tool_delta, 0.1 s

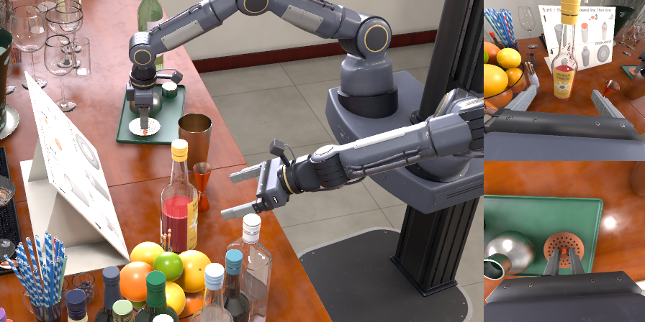R -190 1265 1754, 0 100 0, 12 0 -99, 19. L 42 1104 1280, -86 49 12, 14 1 99, 110. Base. Camera 1294, 3 62 78, 100 -6 0

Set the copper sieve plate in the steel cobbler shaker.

R499500500500500500482 L499499486500500500500 B500500500
